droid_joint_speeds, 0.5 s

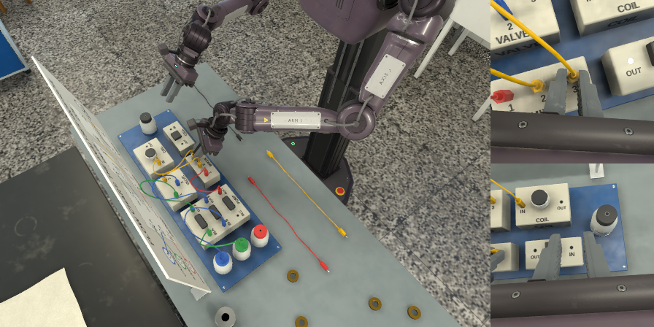R joints 5 23 -13 110 -29 -68 51, 564 -201 206, 63 0 -77, -1 -100 0, 23. L joints 37 13 -64 71 -23 -50 67, 579 -40 76, 52 -19 -84, -35 -94 0, 11. Torso joints 919. Base. Camera 833 557 1046, -32 -42 -85, -80 60 1

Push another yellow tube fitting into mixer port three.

[-0.19, -0.03, 0.14, 0.14, -0.19, 0.04, -0.03, 0.58, 0.00, 0.00, 0.00, -0.01, 0.00, 0.01, 0.00, 0.81, 0.000, 0.000, 0.000, 0.000]
